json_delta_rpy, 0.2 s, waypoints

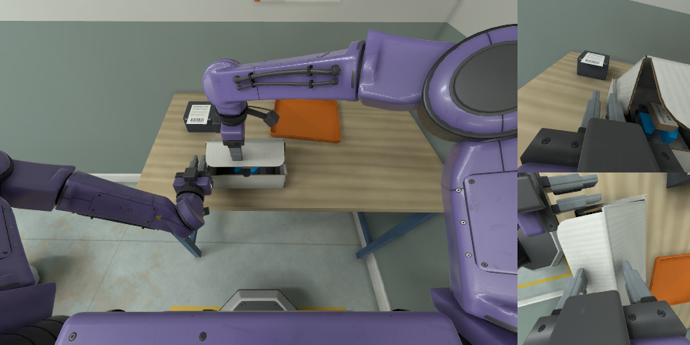R 510 57 184, 17 0 -99, 99 0 17, 60. L 526 182 102, 98 3 -17, 3 -100 0, 15. Base. Head 0 54. Camera 123 0 602, 58 0 -81, 0 -100 0

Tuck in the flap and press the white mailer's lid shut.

{"right": {"position": {"x": 0.5, "y": -0.1, "z": -0.6}, "rotation": {"roll": 0.0, "pitch": -0.1, "yaw": 0.0}}, "left": {"position": {"x": 1.3, "y": -9.3, "z": -2.0}, "rotation": {"roll": 0.1, "pitch": 0.1, "yaw": -2.2}}, "base": {"forward": -0.1, "left": 0.0, "turn_left": 0.0}, "head": {"pan": -0.6, "tilt": -0.2}}
